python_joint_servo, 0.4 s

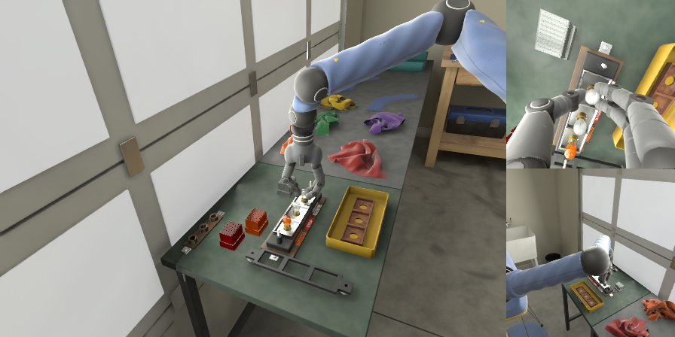R joints 124 36 -122 106 -73 23 -47, 756 -228 873, 0 0 -100, -93 -37 1, 12, tips 0 -18 176, 15 15 177, -15 18 177. Torso joints 476. Base. Camera 373 521 1465, 52 -68 -51, -82 -57 -9
arm.servo_j([2.166, 0.632, -2.130, 1.842, -1.276, 0.401, -0.818])
arm.gripper.move(0.012)
arm.move_thumb(0.000, -0.018, 0.176)
arm.move_index(0.015, 0.015, 0.177)
arm.move_middle(-0.015, 0.018, 0.177)
torso.move(0.476)
base.move(0.000, 0.000, 0.000)

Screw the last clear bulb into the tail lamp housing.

arm.servo_j([2.169, 0.637, -2.136, 1.844, -1.270, 0.405, -0.179])
arm.gripper.move(0.000)
arm.move_thumb(0.000, 0.009, 0.162)
arm.move_index(0.015, -0.001, 0.170)
arm.move_middle(-0.015, -0.003, 0.168)
